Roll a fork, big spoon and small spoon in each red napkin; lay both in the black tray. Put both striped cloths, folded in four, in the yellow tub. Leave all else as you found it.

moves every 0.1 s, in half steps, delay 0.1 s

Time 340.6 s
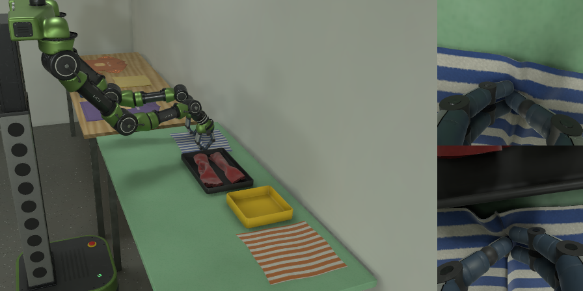C525 R491750774500600500406500467000t500493643i512507644m488507644e403694719 L475749821501600500594499535000t500504645i512495646m488496646e373693799

Lt500499500i500501500m500501500
R500506500 Lt500492496i500506497m500507497
L500500500500500500500t500486492i500511494m500512494
L498502498t500483491i500514493m500514493
Ri500493498 L498504498500500502500
L496500498t500485492i500513494
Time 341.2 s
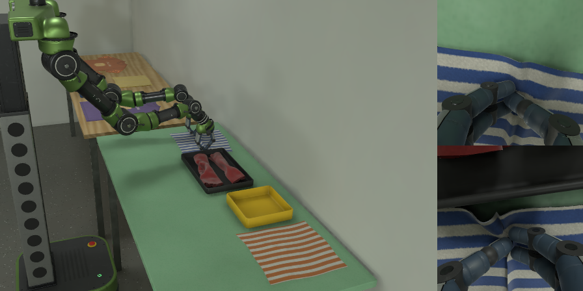C525 R491750774500600500406500467000t500494642i512507644m488507644e403694719 L475749821501600500594500535000t500501645i512497646m488497646e373693799

L496496498502498502500t500486492m500513494
L498492498t500492495i500508496m500508496
L500488500t500500499i500501499m500501499
L502484502500500502500t500514501i500488500m500488500
L504482502t500506501i500496500m500496500
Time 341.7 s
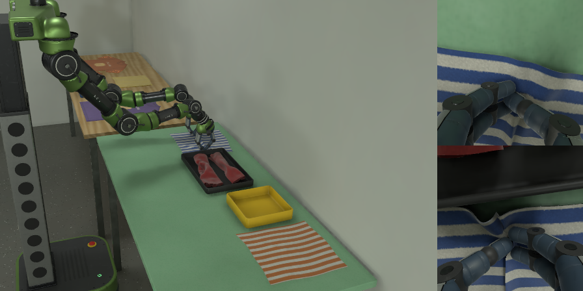C525 R491750774500600500406500467000t500494642i512507644m488507644e403694719 L475748821500600500593500536000t500503645i512497646m488497646e373693799

L508484503498500504500t500512501i500489501m500489501
L510490505498500504500t500505500i500496500m500495500
L512498507t500512500i500488500m500488500
L510504505t500514500i500486500m500486500
L506510504
